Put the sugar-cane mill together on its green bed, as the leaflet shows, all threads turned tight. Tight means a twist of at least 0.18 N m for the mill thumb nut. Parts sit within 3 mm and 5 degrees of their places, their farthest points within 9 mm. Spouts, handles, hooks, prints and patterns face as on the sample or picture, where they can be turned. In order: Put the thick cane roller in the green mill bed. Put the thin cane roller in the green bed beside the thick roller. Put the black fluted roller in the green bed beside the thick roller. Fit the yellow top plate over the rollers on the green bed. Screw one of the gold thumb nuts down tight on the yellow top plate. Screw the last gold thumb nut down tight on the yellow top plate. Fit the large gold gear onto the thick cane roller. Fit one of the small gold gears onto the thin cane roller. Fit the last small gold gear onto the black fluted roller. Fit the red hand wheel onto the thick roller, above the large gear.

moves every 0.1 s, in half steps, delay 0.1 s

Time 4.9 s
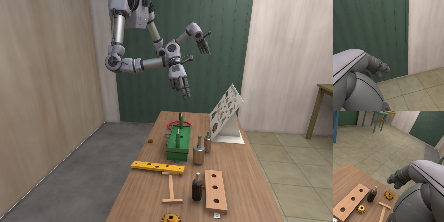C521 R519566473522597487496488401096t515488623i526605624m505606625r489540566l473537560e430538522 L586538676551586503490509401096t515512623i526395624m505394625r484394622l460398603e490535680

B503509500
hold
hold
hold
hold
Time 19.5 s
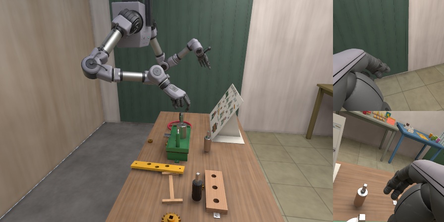C521 R518593498518598513585491448050t515514625i523580626m505579626r489540566l473538559e404541503 L588566680550586502489509401096t515512623i526395624m505394625r484394622l460398603e493564685

R580526488491468508500t500499500m500501500r500500501l500500501
R580538491491468508500r500500501
R578542495491468508500
R574546497490466507500
R569550495489466505500
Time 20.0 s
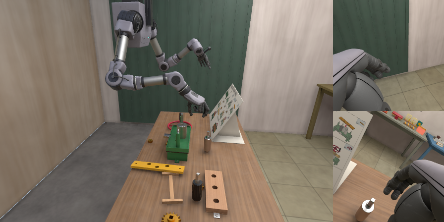C521 R539602495507599510597496476049t515515624i523579626m505579625r489540567l473538560e430558512 L588566681551586503490509401096t515512623i526395624m505394625r484394622l460398603e493564685

R562554496489468505500
R555558498489470505500
R535550500490476504500
R517540501491482503500
R506522500
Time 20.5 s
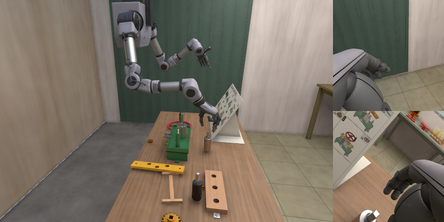C521 R553616495500600502600500503049t515515624i523579626m505579625r489540567l473538560e453564520 L588566681551586503490509401096t515512623i526395624m505394625r484394622l460398603e493564685

R501506499497498500500
hold
R500498500500500500500
R499502501
R500522500
R500546500500498500500
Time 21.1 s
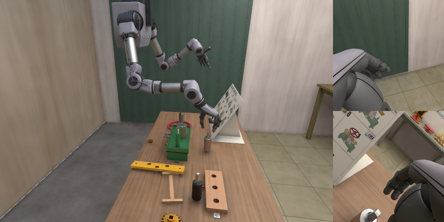C521 R553618494500600500600500506049t515515624i523579626m505579625r489540567l473538560e455564522 L588566681551586502489509401096t515512623i526395624m505394625r484394622l460398603e493564685

R500560500
R499562499
R499558501
R499548501t500502500i500498500m500498500
R500540500t500506500i500495500m500495500
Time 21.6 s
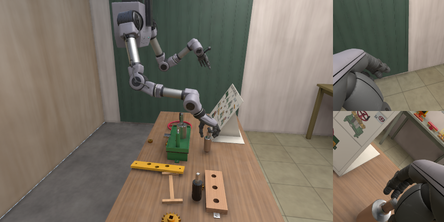C521 R553633495500600500600500507049t515515624i523579626m505579625r489540567l473538560e459565525 L588566681551586502489509401096t515512623i526395624m505394625r484394622l460398603e493564685

R500536500i499494500m500495500
R500522500t500505500i499494500m500495500
Rt500504500i499494500m500495500
Rt499500500i499494500m500495500
Rt500499500i500498500m500495500
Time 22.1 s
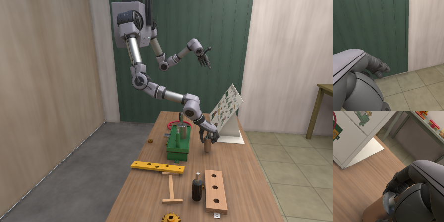C521 R553640495500600500600500507036t515521625i523571626m505572625r489540567l473538560e462564526 L588566681551586502489509401096t515512623i526395624m505394625r484394622l460398603e493564685

R500500500t500502500i500497499m500499500r500500499
Rt502517497i499492498m500495498r500500498l500500498
Rt503531491i499485496m500489495r500500497
Rt504538486i498480494m500484493r500500497l500500497
Rt504536487r500500497
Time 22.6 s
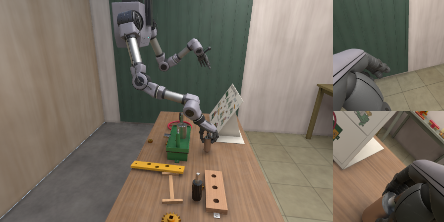C521 R553641494500600500600500507032t515522624i522570626m505569625r489540565l473538559e462564526 L588566681551586502489509401096t515512623i526395624m505394625r484394622l460398603e493564685

Rt504536486i498478493m500483493r500500497l500500498
Rt503529490i499482495m500486495r500500497l500500498
Rt503526492i499484496m500488496r500500497l500500498
R500496500r500501497l500500498
R500480500r500501497l500501498
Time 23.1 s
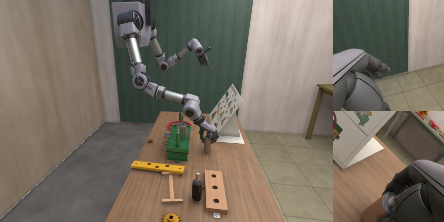C521 R553641494500600500600500507031t514523624i522569626m505569625r489540560l473538555e462564526 L588566681551586502489509401096t515512623i526395624m505394625r484394622l460398603e493564685

R497460497t504528491i499483495m500487495l500501498
R490434493500506497500t504531489i498481494m500485494r500501499l500501498
R476414489501514499500t504535487i498479493m500483493r500501499l500501498
R462406486500516500500t505536486i498478493r500501499
R455406484500518500500m500483493r500501499l500501499
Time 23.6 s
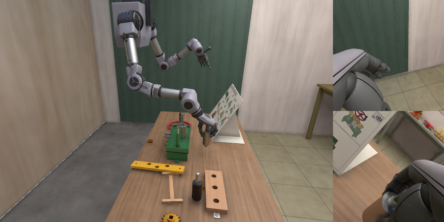C521 R551631494500600500600500504031t515523624i522569626m505569625r488541557l473539552e453565523 L588566681551586502489509401096t515512623i526395624m505394625r484394622l460398603e493563685

R448408483500518500500
R442412485501518501500
R434416488501518501500
R428428491500518500500
R417446496500518500500
